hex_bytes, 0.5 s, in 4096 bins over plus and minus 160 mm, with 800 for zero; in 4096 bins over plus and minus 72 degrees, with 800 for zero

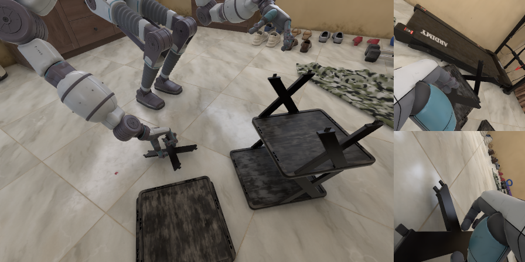R -148 686 588, 43 87 -25, 52 -1 86, 28, tips 23 25 137, 25 91 137, 8 56 79. L 277 257 800, -53 40 -75, -85 -24 47, 119, tips 21 13 152, 30 -130 154, 6 -130 154. Camera 738, -3 69 72, 100 4 0

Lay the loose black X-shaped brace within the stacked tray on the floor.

77D805719800800800E53800800800800800800800800800800800800800800800000800800800800800800800800800
